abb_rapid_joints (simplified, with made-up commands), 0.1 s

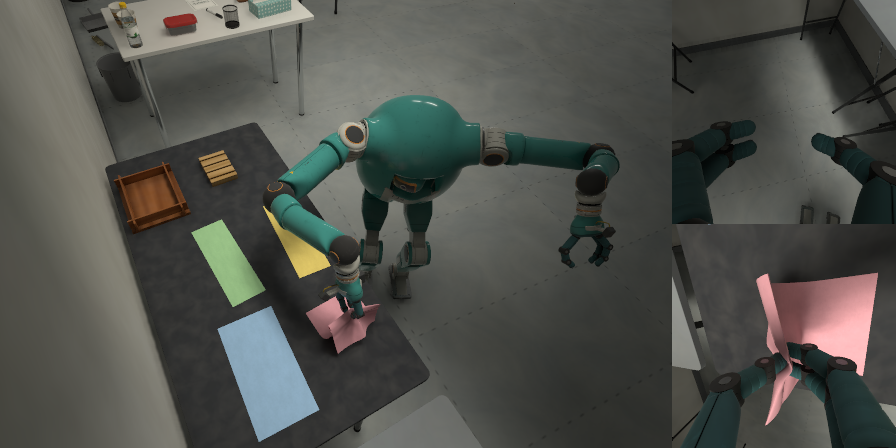R joints 102 67 -50 89 -95 90 13, 628 -218 101, 22 15 -96, -82 -51 -26, 0, tips 0 -5 143, 12 7 145, -12 7 145. L joints 21 95 38 122 -101 88 -41, 498 422 189, 57 12 -82, 20 -98 0, 56, tips 0 37 134, 12 -36 136, -12 -36 136. Torso joints 318. Base. Camera 1147 -297 1136, -62 2 -78, -2 100 4
T_ROB_R: MoveAbsJ [102.4,66.9,-50.2,89.1,-94.6,89.7,13.0], v10, fine, tool0;
T_ROB_R: g_MoveTo 0.0;
T_ROB_R: Set_thumb [0.0,-4.8,142.8];
T_ROB_R: Set_index [11.5,6.5,145.1];
T_ROB_R: Set_middle [-11.5,6.6,145.1];
T_ROB_L: MoveAbsJ [21.0,95.0,37.5,121.6,-101.1,87.9,-41.0], v10, fine, tool0;
T_ROB_L: g_MoveTo 55.6;
T_ROB_L: Set_thumb [0.0,36.7,134.4];
T_ROB_L: Set_index [11.5,-36.3,136.0];
T_ROB_L: Set_middle [-11.5,-35.7,135.7];
Set_torso [317.7];
Set_base [0.0,0.0,0.0];

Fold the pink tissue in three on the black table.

T_ROB_R: MoveAbsJ [98.7,70.7,-48.3,94.6,-94.9,85.3,13.6], v300, fine, tool0;
T_ROB_R: g_MoveTo 0.3;
T_ROB_R: Set_thumb [0.0,2.2,139.6];
T_ROB_R: Set_index [11.5,0.7,142.8];
T_ROB_R: Set_middle [-11.5,-0.3,142.1];
T_ROB_L: MoveAbsJ [21.0,95.1,37.6,121.7,-101.0,88.0,-40.9], v10, fine, tool0;
T_ROB_L: Set_thumb [0.0,37.6,134.3];
T_ROB_L: Set_index [11.5,-36.0,135.4];
T_ROB_L: Set_middle [-11.5,-35.9,135.8];
